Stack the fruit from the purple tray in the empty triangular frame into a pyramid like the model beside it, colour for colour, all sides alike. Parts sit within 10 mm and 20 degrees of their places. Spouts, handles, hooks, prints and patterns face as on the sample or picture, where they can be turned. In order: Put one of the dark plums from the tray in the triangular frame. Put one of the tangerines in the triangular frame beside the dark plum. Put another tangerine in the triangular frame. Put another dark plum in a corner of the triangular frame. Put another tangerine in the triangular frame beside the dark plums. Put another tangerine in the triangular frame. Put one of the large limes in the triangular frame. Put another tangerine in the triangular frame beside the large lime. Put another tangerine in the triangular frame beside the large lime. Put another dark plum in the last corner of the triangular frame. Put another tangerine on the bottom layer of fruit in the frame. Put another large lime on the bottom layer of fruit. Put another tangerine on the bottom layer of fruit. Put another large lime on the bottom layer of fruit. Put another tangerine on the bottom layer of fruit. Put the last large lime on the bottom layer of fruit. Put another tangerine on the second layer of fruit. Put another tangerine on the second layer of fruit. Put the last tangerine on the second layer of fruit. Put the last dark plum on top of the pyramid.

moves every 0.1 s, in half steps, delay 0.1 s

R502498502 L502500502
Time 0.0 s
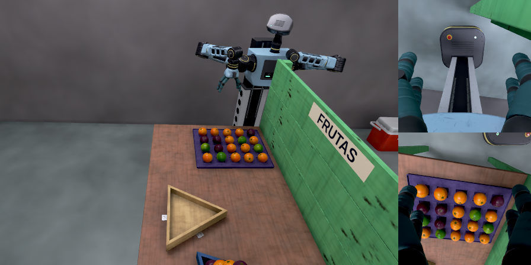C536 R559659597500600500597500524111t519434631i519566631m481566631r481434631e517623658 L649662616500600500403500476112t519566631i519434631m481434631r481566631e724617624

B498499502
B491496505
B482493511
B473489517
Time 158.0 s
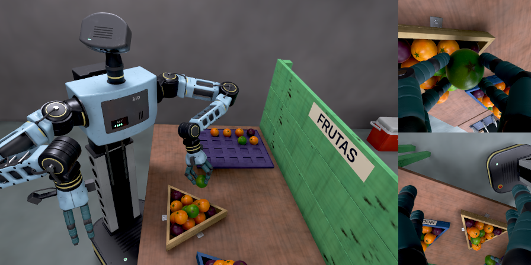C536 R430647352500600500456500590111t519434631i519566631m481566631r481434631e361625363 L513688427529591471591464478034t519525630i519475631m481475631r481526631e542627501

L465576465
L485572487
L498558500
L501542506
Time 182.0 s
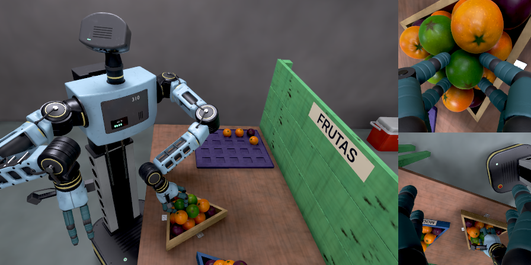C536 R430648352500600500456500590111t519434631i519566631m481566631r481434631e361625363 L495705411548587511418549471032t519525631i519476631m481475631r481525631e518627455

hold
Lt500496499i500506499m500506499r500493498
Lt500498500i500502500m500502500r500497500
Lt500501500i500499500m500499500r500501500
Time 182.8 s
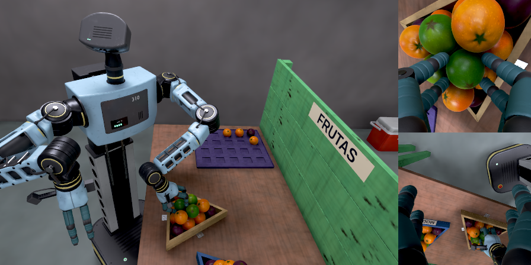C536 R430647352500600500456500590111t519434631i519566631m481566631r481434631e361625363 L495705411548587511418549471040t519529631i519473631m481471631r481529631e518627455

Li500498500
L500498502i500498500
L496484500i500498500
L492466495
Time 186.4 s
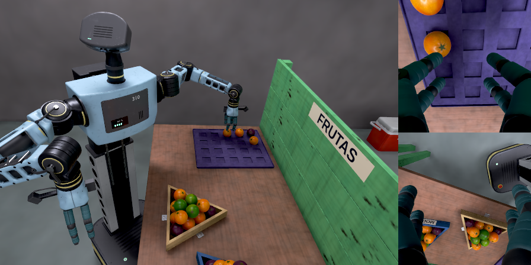C536 R430647352500600500456500590111t519434631i519566631m481566631r481434631e361625363 L562700560500600500508500400052t519534631i519466631m481466631r481534631e488627574

L508556569
L505552537
L501534512
L500516502
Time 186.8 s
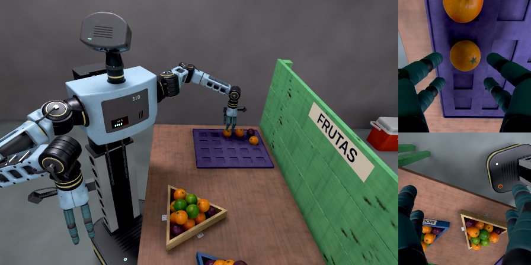C536 R430647352500600500456500590111t519434631i519566631m481566631r481434631e361625363 L563708566500600500509500400052t519534631i519466631m481466631r481534631e490629573

hold
hold
L498498500500500500500
L498500500
L496512498
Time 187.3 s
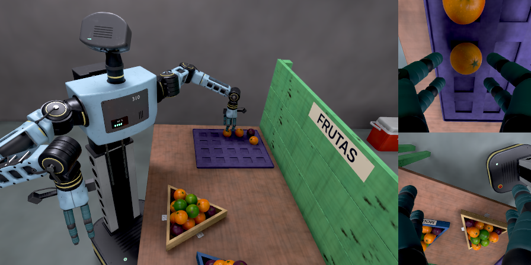C536 R430647352500600500456500590111t519434631i519566631m481566631r481434631e361625363 L563708566500600501509501400052t519534631i519466631m481466631r481534631e490629573

L494526495498500500500t500497500i500503500m500504500r500496500
L494536495i500505500m500505500r500494500
L496540498t500497500i500503500m500503500r500497500
L498536500t500497500i500505500m500504500r500495500e509514495
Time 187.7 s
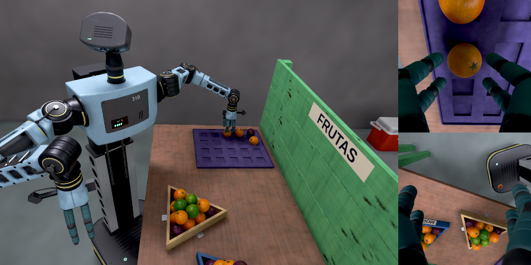C536 R430647352500600500456500590111t519434631i519566631m481566631r481434631e361625363 L562713566500600500509500400047t519532631i519469631m481469631r481531631e491630572

L498528500t500499500i500500501m500500501r500501500
L498516502m500499500r500501500
Li500499500m500499500
hold
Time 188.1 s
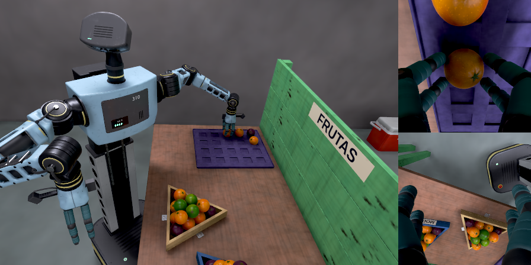C536 R430647352500600500456500590111t519434631i519566631m481566631r481434631e361625363 L562718566500600500509500400045t519530631i519469631m481469631r481530631e492632572

Lt500495500i500506500m500505500r500495500
Li500505500
Lt500495500i500505500m500505500r500495500
Lt500499500i500502500m500501500r500499500
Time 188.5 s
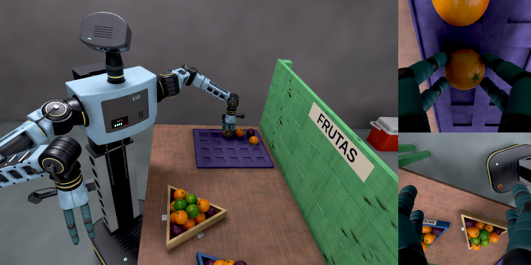C536 R430647352500600500456500590111t519434631i519566631m481566631r481434631e361625363 L562718566500600500509500400038t519527631i519473631m481472631r481527631e492632572

Lt500496499i500507498m500507498r500494498
Lt500493498i500512497m500511497r500489497
L498496500i500511497
L498478500
L498454498r500491498
L494426483e475482510
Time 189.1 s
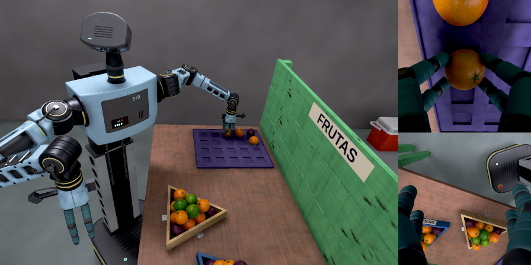C536 R430647352500600500456500590111t519434631i519566631m481566631r481434631e361625363 L562715566500600500509500400035t519526631i519474631m481474631r481526631e491630572

L485406464e469480511
L474406437e471482509
L466420412e475482508
L460438396e485486505
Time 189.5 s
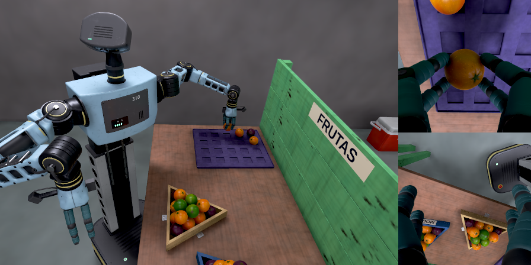C536 R430647352500600500456500590111t519434631i519566631m481566631r481434631e361625363 L558698554501600500509500400035t519526631i519474631m481474631r481526631e486627574

L456454387e496492502
L457466381e508496499
L455474379e520496496
L453478377498502502500e529498495
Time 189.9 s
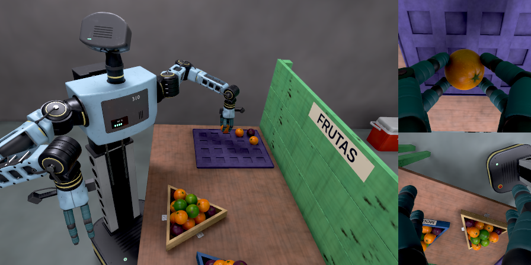C536 R430647352500600500456500590111t519434631i519566631m481566631r481434631e361625363 L552692535501600501509500400035t519526631i519474631m481474631r481526631e486626574

L453480377e541502490
L453482377e554502485
L453482377e564502480
L451482379
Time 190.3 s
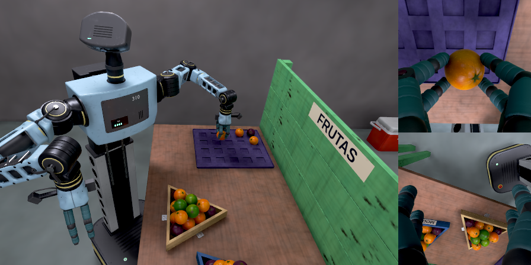C536 R430647352500600500456500590111t519434631i519566631m481566631r481434631e361624363 L544689514500600500509500400035t519526631i519474631m481474631r481526631e495626572

L451482379498502500500
L451482379
L451482377
L451480377
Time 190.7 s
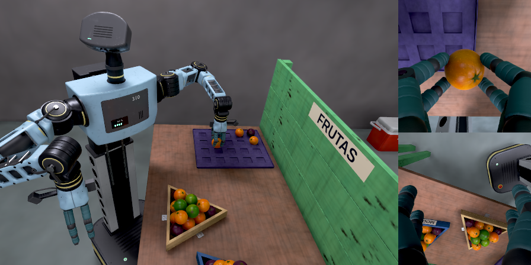C536 R430647352500600500456500590111t519434631i519566631m481566631r481434631e361624363 L535685489501600501508500400035t519526631i519474631m481474631r481526631e511623564

L451480377
L451480379
L451482379498502502500
Re498500500 L449482379e583464367
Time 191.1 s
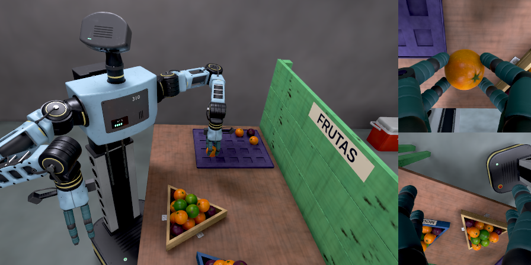C536 R430647352500600500456500590111t519434631i519566631m481566631r481434631e361624363 L528683471500600500507500400035t519526631i519474631m481474631r481526631e530618546

L449482379e568462358
L449480379
L451480381
L449480379
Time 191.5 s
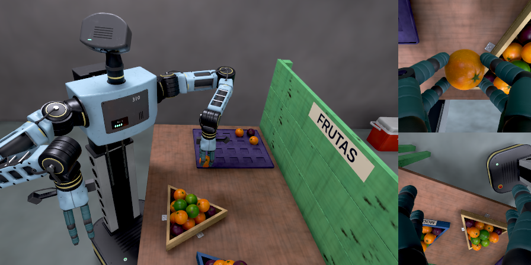C536 R430647352500600500456500590111t519434631i519566631m481566631r481434631e361625363 L518679446500600501507501400035t519526631i519474631m481474631r481526631e541612521

L449482381498502500500
L449484379
L449486379
L449494379e472490367
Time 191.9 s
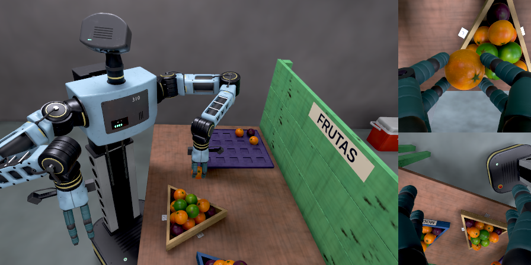C536 R430647352500600500456500590111t519434631i519566631m481566631r481434631e361625363 L509677425500600501506501400035t519526631i519474631m481474631r481526631e541609496

L449506383
L456532395
L464558414
L477572448
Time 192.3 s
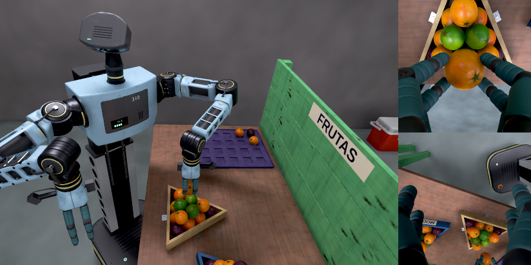C536 R430648352500600500456500590111t519434631i519566631m481566631r481434631e361624363 L502683407500600501506501400035t519526631i519474631m481474631r481526631e535611476

L490572477
L498560496
L500544502
L500526504
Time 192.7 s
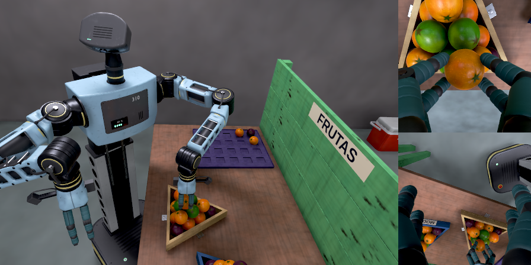C536 R430647352500600500456500590111t519434631i519566631m481566631r481434631e361624363 L501693405500600500506500400035t519526631i519474631m481474631r481526631e533617472

L500510502
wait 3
Lt500497499i500505499m500505499r500495499
Lt500499500i500501500m500501500r500499500
Lt500502500i500498500m500498500r500502500
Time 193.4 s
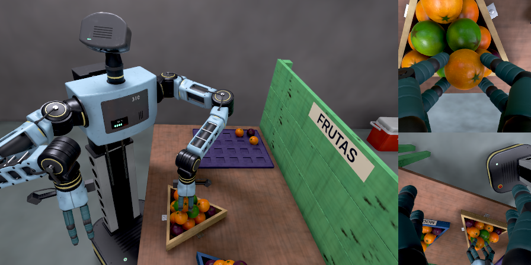C536 R430647352500600500456500590111t519434631i519566631m481566631r481434631e361624363 L501694405500600500506500400037t519527631i519473631m481473631r481527631e533617472

Lt500503500i500497500m500497500r500503500
hold
hold
L500490502i500499500
L500470502t500501500i500499500r500501500
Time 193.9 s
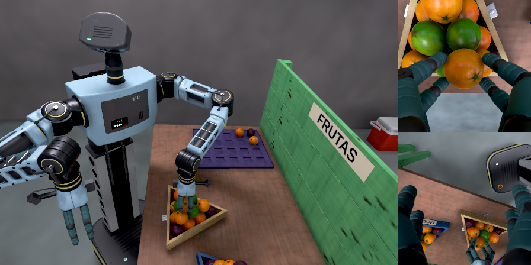C536 R430647352500600500456500590111t519434631i519566631m481566631r481434631e361624363 L501694405500600500506500400042t519529631i519471631m481470631r481529631e533617472

L507448513
L521430532500498500500
L539432558500496500500t500505500i500495500m500495500r500505500
L555446581500492500500
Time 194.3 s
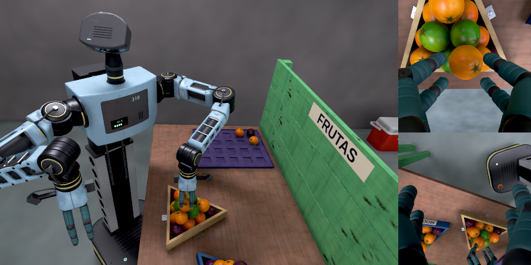C536 R430648352500600500456500590111t519434631i519566631m481566631r481434631e361624363 L503685408500600499506499400044t519530631i519470631m481470631r481530631e536612478

L567470601502488498500e534478604
L572488609502482498500
L574500609502480496500
L574506609502478496500
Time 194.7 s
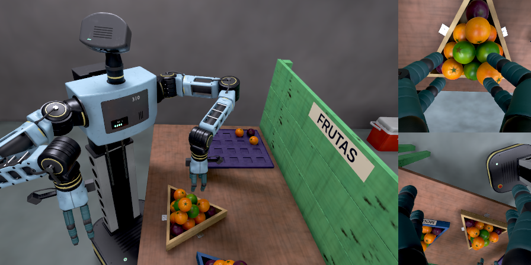C536 R430647352500600500456500590111t519434631i519566631m481566631r481434631e361625363 L515680424501600499515499401052t519534631i519466631m481466631r481534631e541610498

L574510609502478496500
L574512611500478496500
L574514611500478496500
L574514611500478496500
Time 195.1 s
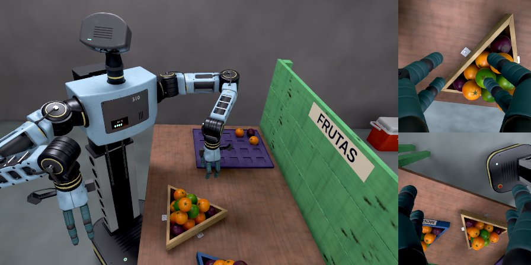C536 R430647352500600500456500590111t519434631i519566631m481566631r481434631e361625363 L528681443503600499527498404052t519535631i519466631m481466631r481534631e541613521

L572514609502478496500
L572514609502478496500
L574514609502478496500
L574514611500478496500
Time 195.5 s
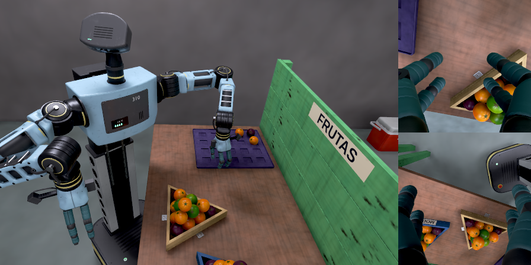C536 R430647352500600500456500590111t519434631i519566631m481566631r481434631e361625363 L541684462505600500540498408052t519535631i519466631m481466631r481534631e534617540

L574514611500478496500
L574514611500478496500
L572516609500478496500
L572514609500478496500e447520551
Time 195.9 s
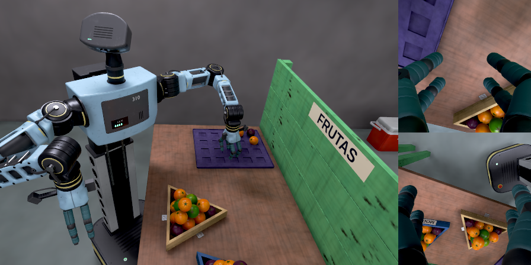C536 R430647352500600500456500590111t519434631i519566631m481566631r481434631e361625363 L554686481507600500552496414052t519535631i519466631m481466631r481534631e524621554

L574514609501478494500e452522544
L572514609501478494500
L572514609500478496500
L572514611500478496500
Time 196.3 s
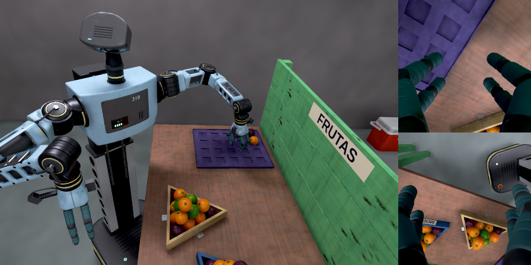C536 R430647352500600500456500590111t519434631i519566631m481566631r481434631e361624363 L568689500509600500563494422052t519535631i519466631m481466631r481534631e516624561

L574514609498478496500
L574514609499478494500e487506509
L574514609499478494500e494508503
L572516609501478494500
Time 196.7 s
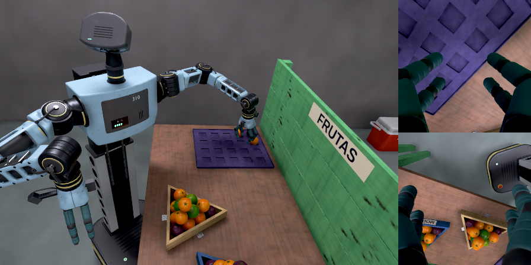C536 R430647352500600500456500590111t519434631i519566631m481566631r481434631e361625363 L582692522511599500573492433052t519535631i519466631m481466631r481534631e513625563

L572520609501480494500
L570526607500482496500
L567536603500486496500
L560550590
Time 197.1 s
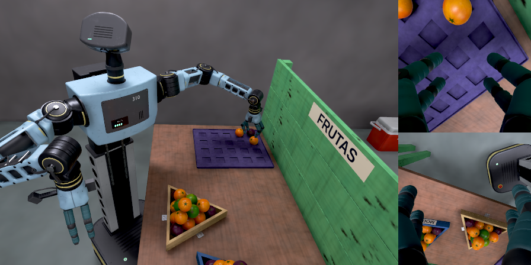C536 R430647352500600500456500590111t519434631i519566631m481566631r481434631e361624363 L595696540512599500580490441052t519535631i519466631m481466631r481534631e517624560

L548558571500494496500
L530556545
L514542523
L503524508
